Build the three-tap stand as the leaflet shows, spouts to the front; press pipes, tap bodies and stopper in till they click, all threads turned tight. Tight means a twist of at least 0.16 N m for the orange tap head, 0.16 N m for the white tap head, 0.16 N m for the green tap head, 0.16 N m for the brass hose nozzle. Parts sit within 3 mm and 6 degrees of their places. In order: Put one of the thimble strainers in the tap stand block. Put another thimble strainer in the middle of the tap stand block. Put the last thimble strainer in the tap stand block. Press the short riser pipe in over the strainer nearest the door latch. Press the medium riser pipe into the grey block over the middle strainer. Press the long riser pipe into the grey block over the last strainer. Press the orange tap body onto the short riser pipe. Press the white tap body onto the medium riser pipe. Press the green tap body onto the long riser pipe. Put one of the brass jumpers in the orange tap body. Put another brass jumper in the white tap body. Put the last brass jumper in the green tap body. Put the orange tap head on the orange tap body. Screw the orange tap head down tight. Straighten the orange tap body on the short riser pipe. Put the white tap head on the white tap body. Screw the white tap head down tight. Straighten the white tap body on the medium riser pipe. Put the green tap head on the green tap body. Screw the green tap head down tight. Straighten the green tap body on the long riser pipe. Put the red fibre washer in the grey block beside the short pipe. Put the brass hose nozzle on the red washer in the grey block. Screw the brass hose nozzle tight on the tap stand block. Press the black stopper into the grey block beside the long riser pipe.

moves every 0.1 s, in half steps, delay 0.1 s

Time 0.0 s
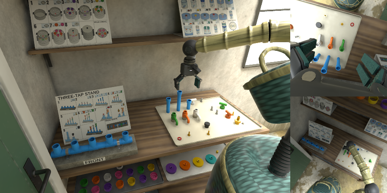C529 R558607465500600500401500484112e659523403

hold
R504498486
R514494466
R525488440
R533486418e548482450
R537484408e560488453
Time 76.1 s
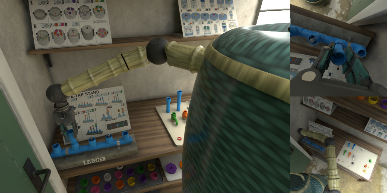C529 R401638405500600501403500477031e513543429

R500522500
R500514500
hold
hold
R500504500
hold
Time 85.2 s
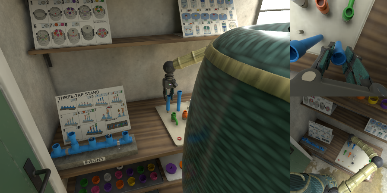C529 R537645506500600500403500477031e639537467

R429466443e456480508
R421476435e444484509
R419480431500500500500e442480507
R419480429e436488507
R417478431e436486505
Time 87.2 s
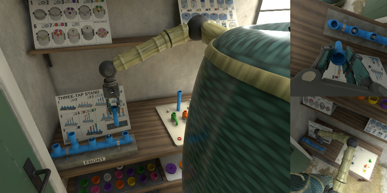C529 R451622433500600500403500477031e564524460

R417484431e418502461
R419488433e418500457
R423492433e422506457
R429496439e430510459
R446508455e446514467
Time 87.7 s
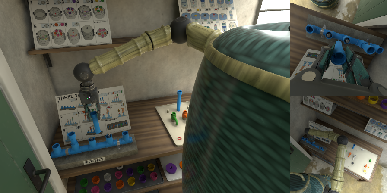C529 R429618415501600500403501477031e541524449

R468516474e466514480
R486512488
hold
hold
hold
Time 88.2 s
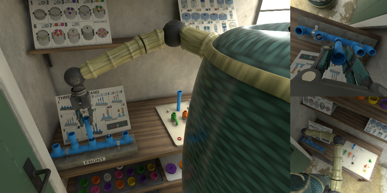C529 R422621410500600500403500477031e533527444

R500500500
hold
R502500502
hold
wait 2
R500514498502500500500
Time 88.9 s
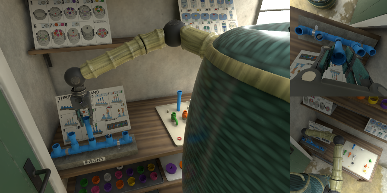C529 R423621410500600500403500477031e533527444

R500528498
R500532498e496516500
R500528500e498518502
R502526500e498518502
R500522500e496514500
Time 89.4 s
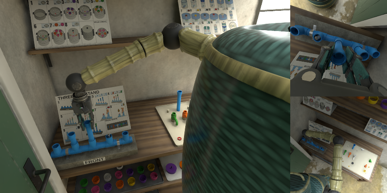C529 R423629410500600501403500477031e532531444

R500514498e498508500
hold
hold
R500506500500500500500
hold
R500512500
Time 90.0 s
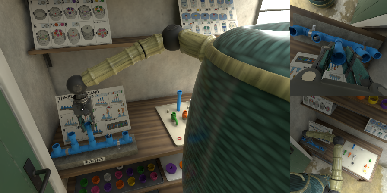C529 R423630410500600501403500477031e531531444

R500516500
R500520500
R500522500
hold
hold
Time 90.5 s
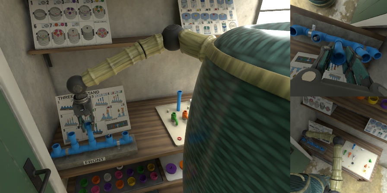C529 R423630410500600501403500477031e531531444

R500516498
R500510498
hold
hold
R500510498500500500521
hold
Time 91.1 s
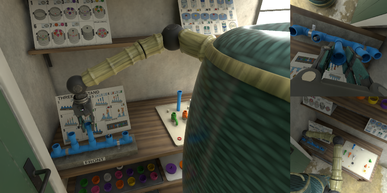C529 R423630410500600501403500477031e531531444

hold
R500498500
hold
hold
hold
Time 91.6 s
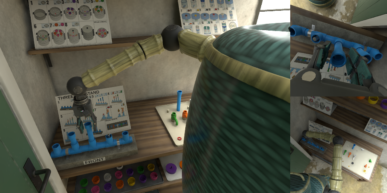C529 R423631410500600501403500477052e531532444

R500484500
R500468500e506488502
R500456500e508482502
R504456502e510476502
R522462514e526478514
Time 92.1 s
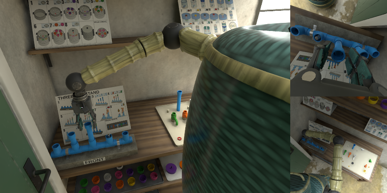C529 R423625410500600501403500477052e532529444

R542474530
R566486551
R579498559498500500504e578488545
R583502561e586496547
R583504563e586498543
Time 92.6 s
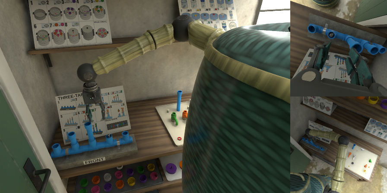C529 R436619419499600501403500477056e546523452

R583504565e584494537
R585504563e586492533
R585504563e586494529
R585504563e586498527
R583506563e584500523
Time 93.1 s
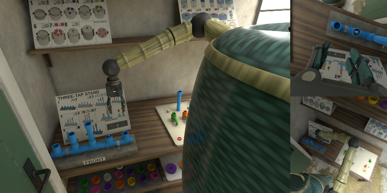C529 R461620439499600501403499477056e575521463

R583506561e584500519
R583504561e588502517
R585502563e588500513
R585504563e584500509
R583506561e584506507
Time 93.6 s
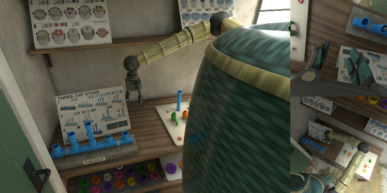C529 R482621454499600500403499477056e595521467

R583504563e584504503
R583504563e582506501
R583502563e580504497
R583504561e578506495
R583504561e578508493
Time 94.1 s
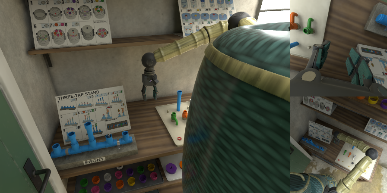C529 R505623472499600500403499477056e618522468

R583504563e574508491
R583504563e570510489
R583504561e570510487
R583504561e566508485
R585504563500500498500e562510485
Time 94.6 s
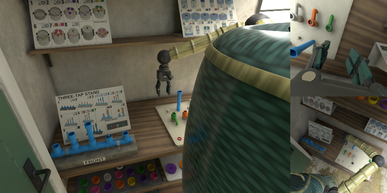C529 R530624491499600500403499477056e643526464

R583504563e558514485
R581506561
R575508555
R568508549e540512486
R550514536
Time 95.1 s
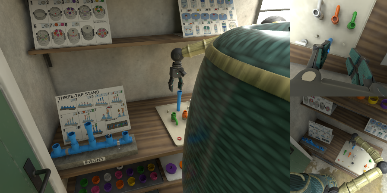C529 R552626507500600500403500477056e658529460

R532518524
R514512512
hold
R498498498500500500500
hold
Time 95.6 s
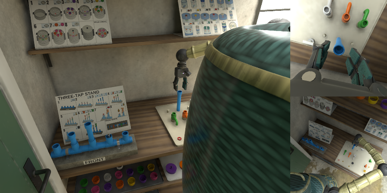C529 R559629512500600500403500477056e659530459

R500502498
R498516498
R498530498
R498538500
R498538500e494522506
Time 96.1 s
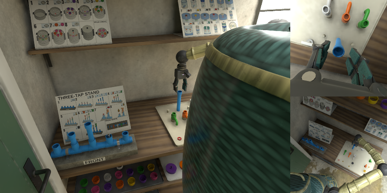C529 R559633512500600500403500477056e658532460

R500536500
R500530498
R498516498
hold
hold
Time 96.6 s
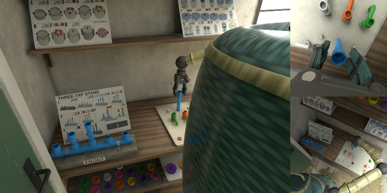C529 R559641512500600500403500477056e657535461

R500500498500500500460
R500500500500500500460
R500500500500500500460
R500498498500500500469
hold
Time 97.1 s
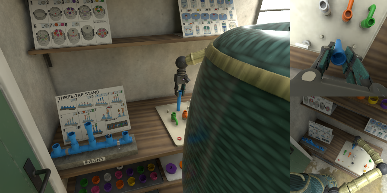C529 R559641512500600500403500477031e657535461

hold
R498500500
hold
hold
hold
hold
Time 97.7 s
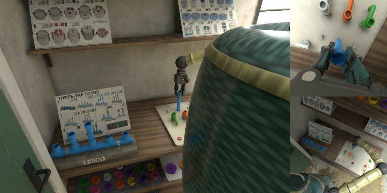C529 R559641512500600500403500477031e657535461

R500498498
R498498498
R498498498
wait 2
R500470498
R496446496e512480492
R474442478e496476498
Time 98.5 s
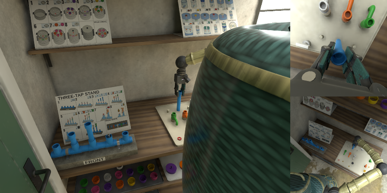C529 R558637512500600500403500477031e658533460

R448456458e482478504
R429468443e466478510
R421476435e456482514
R421478431e448486516
R421480431e444486515
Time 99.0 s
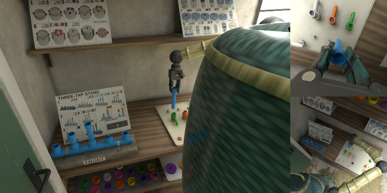C529 R542627498500600500403500477031e649527463

R419480433e442482513
R419480433e436484513
R419482431e438482511
R419482431e432484511
R419480431500500500500e430484509
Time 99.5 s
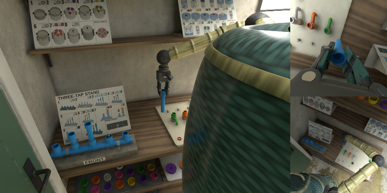C529 R523623481500600500403500477031e635523466

R419480431e426484507
R421480431e424488505
R421480433e422484501
R419482433e420486499
R419480433e418488497
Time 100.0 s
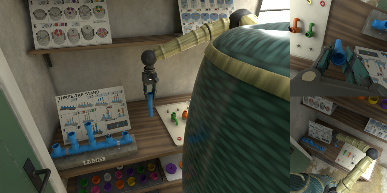C529 R499617461500600500403500477031e610518467

R419480431e418490495
R419480431e416488491
R421482431e416488487
R421482431e418490485
R419482431e414492481
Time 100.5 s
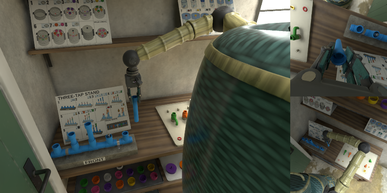C529 R479612444500600500403500477031e591515465

R419484433e410492477
R419484433e414494475
R421486431e412496471
R425492433e418500471
R429496439e424504471
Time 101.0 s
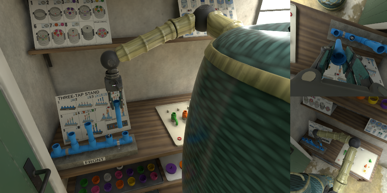C529 R457608425501600500403501477031e567513459

R446506455e442508477
R466512472e464510486
R486508488
hold
hold
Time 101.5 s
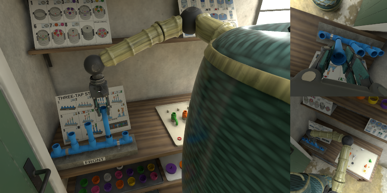C529 R444610415500600500403500477031e553515453

hold
R500514498
R502528498502500500500
R502532500
R500526500e498516504
